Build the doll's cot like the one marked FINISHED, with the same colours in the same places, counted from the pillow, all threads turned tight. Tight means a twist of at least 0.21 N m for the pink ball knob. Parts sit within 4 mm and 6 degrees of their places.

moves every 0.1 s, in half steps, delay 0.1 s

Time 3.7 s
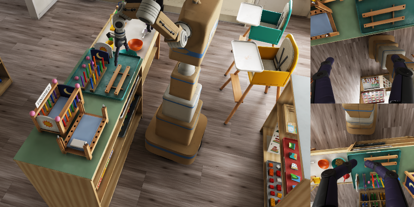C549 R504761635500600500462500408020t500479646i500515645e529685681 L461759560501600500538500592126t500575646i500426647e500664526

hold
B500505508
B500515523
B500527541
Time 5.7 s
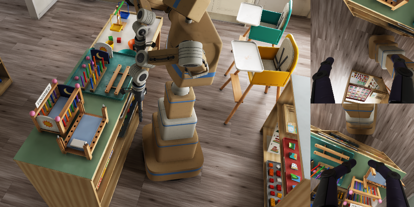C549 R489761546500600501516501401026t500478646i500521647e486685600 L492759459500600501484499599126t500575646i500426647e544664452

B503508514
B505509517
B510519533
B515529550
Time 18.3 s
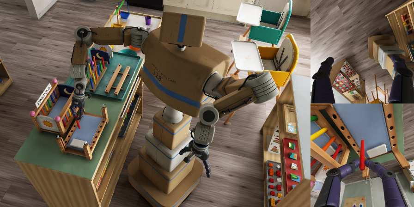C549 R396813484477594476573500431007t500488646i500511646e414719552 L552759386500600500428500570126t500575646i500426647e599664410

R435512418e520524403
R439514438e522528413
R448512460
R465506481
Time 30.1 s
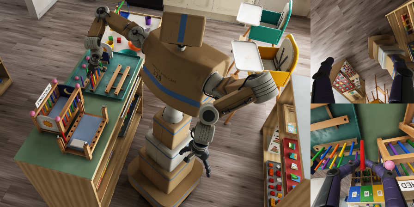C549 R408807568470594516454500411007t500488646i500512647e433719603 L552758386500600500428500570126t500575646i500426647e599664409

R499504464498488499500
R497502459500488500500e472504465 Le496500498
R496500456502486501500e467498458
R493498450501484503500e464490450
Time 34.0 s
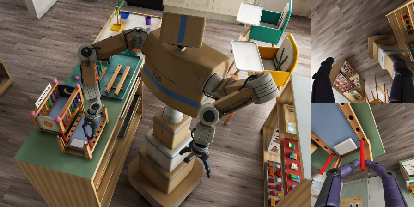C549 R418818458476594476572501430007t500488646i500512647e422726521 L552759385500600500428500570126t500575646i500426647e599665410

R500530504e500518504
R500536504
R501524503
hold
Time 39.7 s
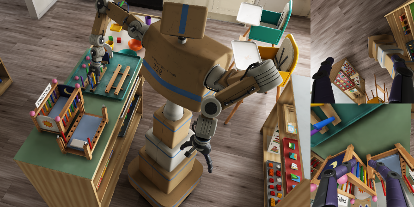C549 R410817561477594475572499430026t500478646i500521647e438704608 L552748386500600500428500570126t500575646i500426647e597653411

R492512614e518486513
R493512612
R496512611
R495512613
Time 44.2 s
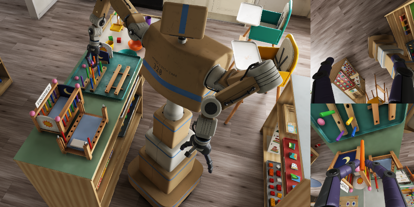C549 R408796577482594471585500448007t500488646i500511646e445679606 L552748386501600500428500570126t500575646i500426647e597653411

R506530394498478499500
R502530393499478502500
R500528389499476502500
R498524393500476500500
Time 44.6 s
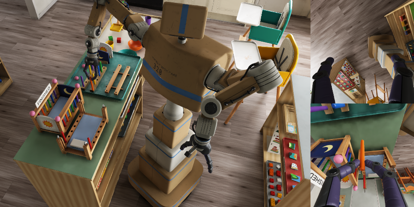C549 R409803555487594468593500463007t500488646i500511646e437691604 L552748386500600500428500570126t500575646i500426647e598653411

R494522391500476500500
R490520391500478500500
R488518390500478500500
R485514391502476501500
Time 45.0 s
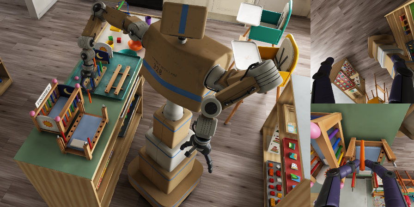C549 R408808532493594466598499479007t500488646i500511646e431714600 L552748386500600500428500570126t500575646i500426647e598653411

R481512391501476503500e469594403
R475508389500476500500e466568389
R469504392500476500500
R467500393502474501500
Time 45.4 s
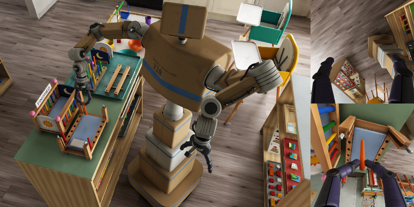C549 R403812510499594465600500495007t500488646i500511646e425735582 L552748386500600500428500570126t500575646i500426647e598653411

R461496395501474503500
R455492403499476502500
R452486424499480502500
R452482446501484503500
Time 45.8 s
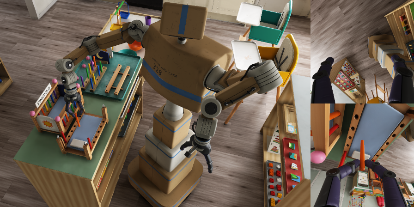C549 R395812488506594466599499514007t500488646i500511646e420738555 L552748386500600500428500570126t500575646i500426647e598653411

R456486462502486501500
R468498478
R477506489501498503500e520464407
R483514499500500504500
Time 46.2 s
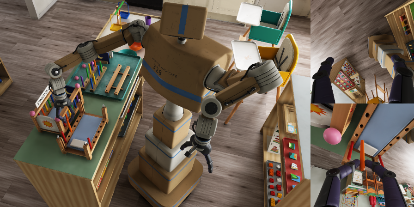C549 R386810478510594467597498525007t500488646i500511646e421728531 L552748386500600500428500570126t500575646i500426647e598653411

R480508499500498504500
R484510501501498503500
R492514503502496501500
R500528504
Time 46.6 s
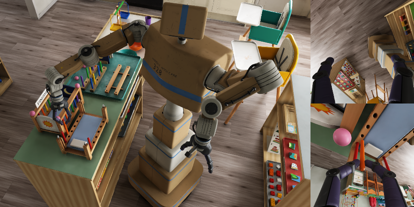C549 R382812476509594467597500526007t500488646i500511646e424727521 L552748386500600500428500570126t500575646i500426647e598653411

R502528505500498500500
R505514504
hold
hold
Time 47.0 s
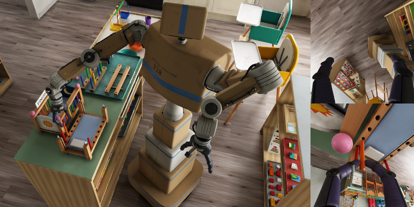C549 R381817476510594467596500528007t500488646i500511646e426730520 L552748386500600500428500570126t500575646i500426647e598653411

hold
hold
hold
R506496507
R507494508
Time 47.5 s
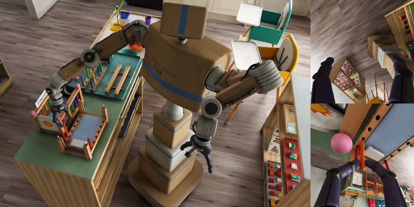C549 R381818476509594467596500527007t500488646i500511646e426730520 L552748385500600500428500570126t500575646i500426647e598653411

hold
hold
hold
R505512504
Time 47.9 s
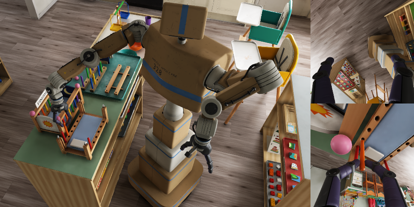C549 R381817477509594467596500527007t500488646i500511646e426730521 L552748386500600500428500570126t500575646i500426647e598653411

R505528504501500498500
R505536504
R505530503
R505516503
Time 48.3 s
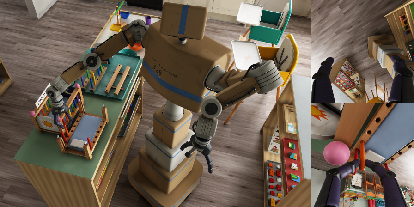C549 R381823477510594468596499528007t500488646i500511646e428735521 L552748385500600500428500570126t500575646i500426647e598653411

hold
R505496504
hold
hold
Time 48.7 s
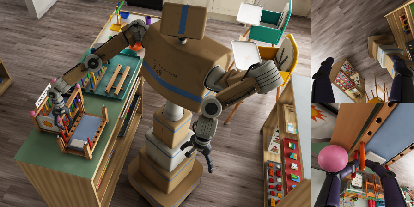C549 R381825477510594468596499527007t500488646i500511646e429737521 L552748386500600500428500570126t500575646i500426647e598653411

Rt500507497i500490496
Rt500503499i500496499
Rt500499500i500501500
Rt500497500i500503500
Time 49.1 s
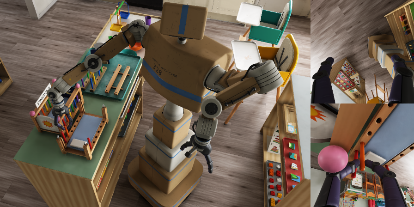C549 R381825477510594468596499527008t500488646i500512647e429737521 L552748385500600500428500570126t500575646i500426647e598653411

Rt500497500
hold
R505494504t500496500i500504500
R505476504t500494500i500506500e486476507
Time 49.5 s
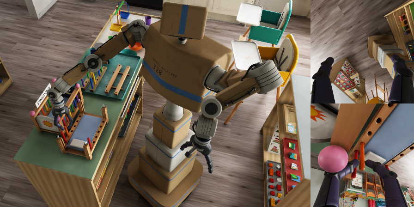C549 R381825477510594468596499527014t500484646i500514646e429737521 L552748385500600500428500570126t500575646i500426647e598653411

R505452504i500506500e470444517
R505418503e459418529
R509396504
R509388504
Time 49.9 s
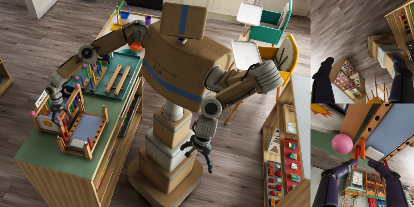C549 R381814477510594467596500527025t500479646i500520646e423727525 L552748385500600500428500570126t500575646i500426647e598653411

R508390506
R506414505
R506442505
R505470503
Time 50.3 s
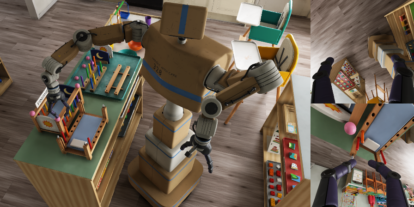C549 R381795477509594467596500527026t500479646i500521646e417712533 L552748386500600500428500570126t500575646i500426647e598653411

R504486502
hold
hold
hold
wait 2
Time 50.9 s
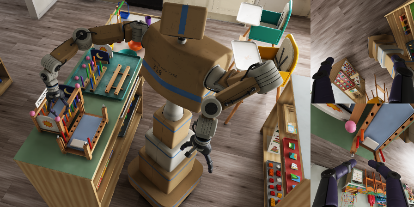C549 R382793477510594468596499527026t500479646i500521646e417709534 L552748386500600500428500570126t500575646i500426647e598653411

R504498502
hold
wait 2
R504500506498502499500
R499504517499508497500
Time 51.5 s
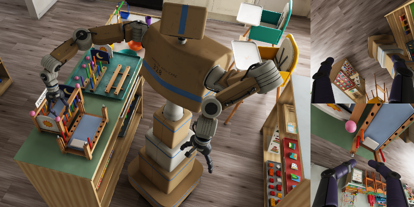C549 R381793477510594468596499527026t500479646i500521646e417709533 L552748386500600500428500570126t500575646i500426647e598653411

R489508537500514496500
R480514557501524494500
R474520578500532491500
R468524600501540489500
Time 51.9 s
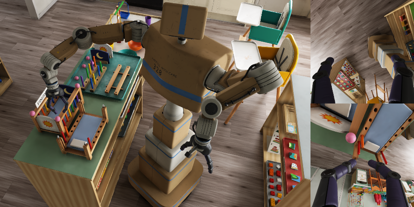C549 R378795485509594466599495515026t500479646i500521646e416711538 L552748385500600500428500570126t500575646i500426647e598653411

R463526624501548489500
R463526644502556490500
R465526667503564488500
R470522689505570489500
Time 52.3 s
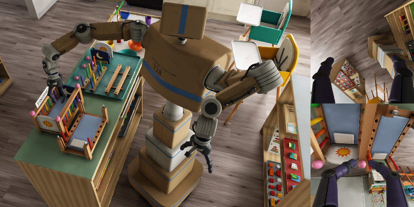C549 R369801511504594465597488479026t500479646i500521646e415715555 L552748386500600500428500570126t500575646i500426647e598653411

R475514705506572492500
R485502723507578494500
R502496733510584494500
R531500738515600487500
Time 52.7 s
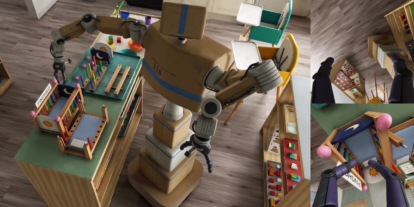C549 R364804554492595470572484432026t500479646i500521646e419716580 L552748386500600500428500570126t500575646i500426647e598653411

R556504722519612483500
R570500693521614483500
R575490682521612488500
R577478669522608495500
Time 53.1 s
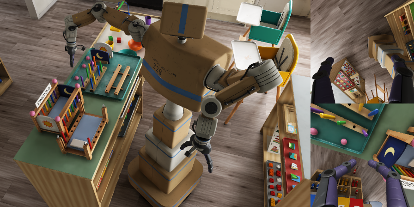C549 R374805599487599492501492400026t500479646i500521646e432712601 L552748386500600500428500569126t500575646i500426647e598653411

R576468656521602501500
R572462636522596506500e547460536
R564462608518586509500e539458525
R547468573515570511500e526468515
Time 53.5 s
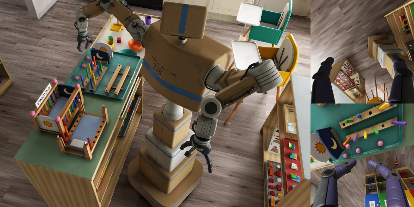C549 R389799631488598516436504423026t500479646i500521646e444704612 L552748386500600500428500570126t500575646i500426647e598653411

R537476553512560512500e520476509
R530480539510550511500e513482506
R524482529508542511500e511488505
R520486523506532507500e508488502
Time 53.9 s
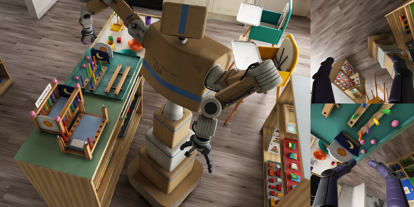C549 R396794642489595528410503456026t500479646i500521646e448698615 L552748386501600500428500570126t500575646i500426647e597653411

R515488514504522506500e504488500
R511490510503514504500
R505494503
hold
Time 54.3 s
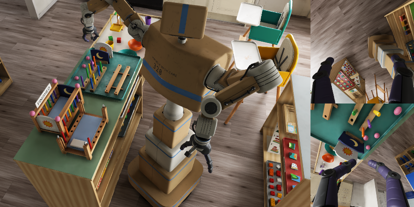C549 R398793645490594532405500470026t500479646i500521646e450696615 L552748386500600500428500570126t500575646i500426647e597653411

R503498499
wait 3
R503496499
R502496496
hold
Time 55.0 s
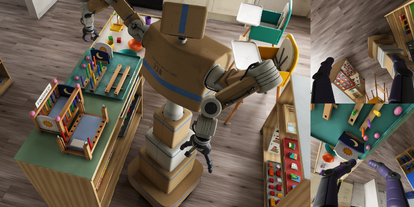C549 R398793645490594532405500469026t500479646i500521646e450696615 L552748386500600500428500570126t500575646i500426647e597653411

hold
hold
R504522502
R504550502501500503500
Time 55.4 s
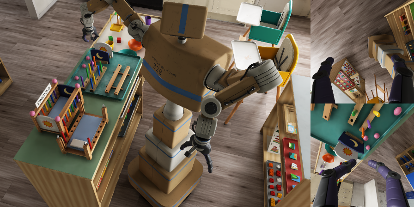C549 R398793644490594532405500469026t500479646i500521646e449696615 L552748386500600500428500570126t500575646i500426647e597653411

R502580501
R502594501
R503596499
R503582499
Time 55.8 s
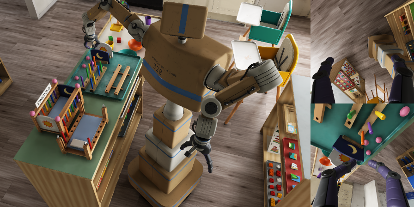C549 R398811645489594533405500470026t500479646i500521646e444704612 L552748386500600500428500570126t500575646i500426647e597653411

R503558499
R504532500
R504512500
hold
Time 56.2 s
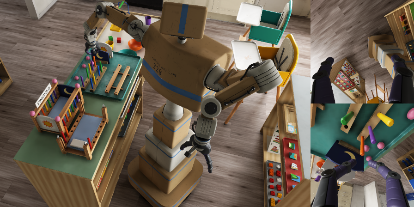C549 R398822645489594533405500469026t500479646i500521646e437712607 L552748386500600500428500570126t500575646i500426647e598653411

hold
R503512499t500504500i500496500
R501526498t500503499i500495499
R501538498500498500500t500503500i500497500
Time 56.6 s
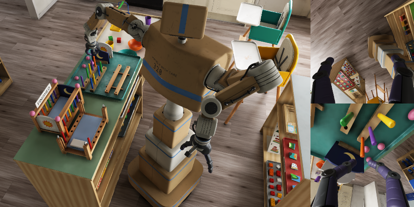C549 R398824645489594533405500469023t500480646i500519646e436713606 L552748386500600500428500570126t500575646i500426647e598653411

R501542498t500503499i500496499
R504532500t500499500i500501500
R504520500t500502499i500495499
Rt500503501i500497501
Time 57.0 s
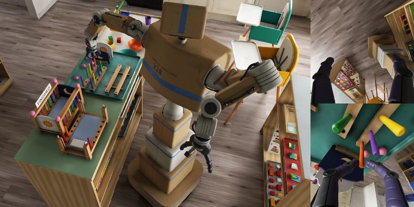C549 R397832644489594533405500469018t500482645i500516646e432720601 L552748386500600500428500570126t500575646i500426647e598653411

R502500501t500503501
R503498499t500503501i500497501
Rt500505500i500495500
Rt500505500i500495500
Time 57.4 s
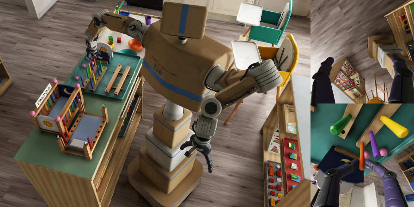C549 R397833644489594533405500469011t500486646i500513647e432721600 L552748386500600500428500570126t500575646i500426647e598653411

Rt500501499i500497499
Rt500504498i500492497
Rt500507496i500487494
R502494501t500508496
